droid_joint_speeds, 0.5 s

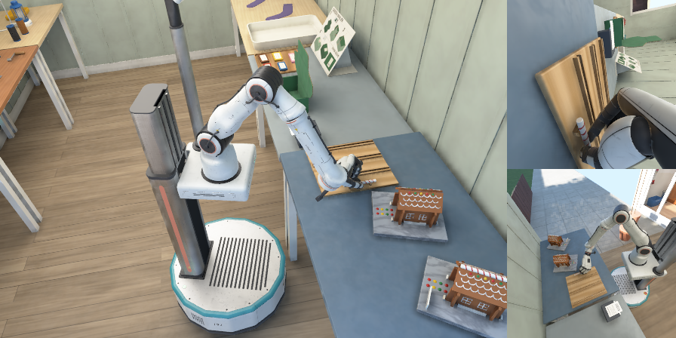R joints 17 34 115 -84 -66 -4, 637 34 33, 68 20 -70, -29 96 0, 0, tips 22 52 176, 23 80 178, 9 62 99, -14 57 89, -30 57 80. Torso joints 541. Base. Camera 441 -1157 1218, -15 72 -68, 99 13 -8

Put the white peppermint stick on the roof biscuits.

[0.00, -0.06, 0.01, -0.03, -0.01, 0.06, 1.00, 0.000, 0.000, 0.000, -0.001, 0.002, 0.001, 0.000, 0.001, -0.012, -0.001, 0.003, -0.012, -0.002, 0.003, -0.009, 0.000, 0.000, 0.000, 0.000]
